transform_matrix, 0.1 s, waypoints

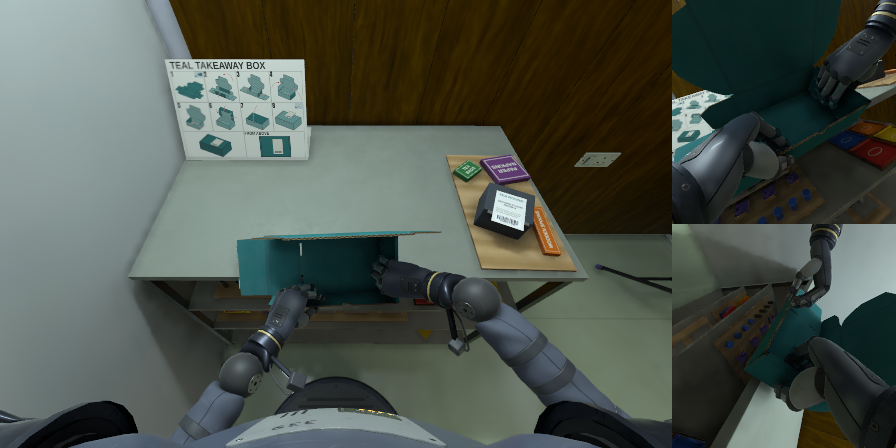R 410 -132 838, 69 -1 -73, -2 100 -3, 17, tips 14 33 123, 20 66 125, 4 66 124, -13 65 121, -27 66 109. L 354 42 810, 45 -49 -75, -80 16 -58, 0, tips 15 -40 124, 22 -52 125, 4 -51 125, -12 -49 121, -27 -49 109. Base. Head 0 54. Camera 122 0 1438, 59 0 -81, 0 -100 0
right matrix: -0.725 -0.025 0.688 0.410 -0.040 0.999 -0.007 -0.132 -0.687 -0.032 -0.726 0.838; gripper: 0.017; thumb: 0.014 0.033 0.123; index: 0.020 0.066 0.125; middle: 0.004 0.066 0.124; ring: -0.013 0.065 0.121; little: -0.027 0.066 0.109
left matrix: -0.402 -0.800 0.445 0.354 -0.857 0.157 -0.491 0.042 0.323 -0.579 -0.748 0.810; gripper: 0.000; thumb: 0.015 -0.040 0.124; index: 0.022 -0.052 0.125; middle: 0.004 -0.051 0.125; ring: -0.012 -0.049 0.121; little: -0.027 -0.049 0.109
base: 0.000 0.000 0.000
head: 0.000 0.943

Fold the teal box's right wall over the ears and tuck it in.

right matrix: -0.737 -0.025 0.675 0.409 -0.034 0.999 0.000 -0.135 -0.675 -0.023 -0.738 0.841; gripper: 0.000; thumb: 0.018 0.068 0.106; index: 0.020 0.046 0.118; middle: 0.005 0.055 0.120; ring: -0.012 0.060 0.120; little: -0.027 0.064 0.109
left matrix: -0.405 -0.798 0.446 0.355 -0.856 0.160 -0.491 0.041 0.320 -0.581 -0.748 0.808; thumb: 0.017 -0.079 0.101; index: 0.019 -0.031 0.114; middle: 0.004 -0.045 0.122; ring: -0.012 -0.045 0.120; little: -0.026 -0.047 0.108
base: 0.000 0.000 0.001
head: -0.004 0.942
